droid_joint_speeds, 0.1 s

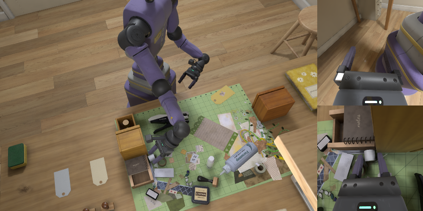R joints 56 17 41 57 -65 -93 -100, 328 -499 770, -43 -58 -69, -78 63 -5, 35. L joints 10 1 1 60 69 -93 44, 234 6 590, -21 -93 -30, -93 28 -22, 68. Torso joints 235. Camera 590 -787 1771, -30 43 -85, 88 47 -7

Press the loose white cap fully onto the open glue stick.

[0.00, 0.00, 0.00, 0.00, 0.00, 0.00, 0.00, 1.00, 0.00, 0.00, 0.00, 0.00, 0.00, 0.00, 0.00, 0.00, 0.000]
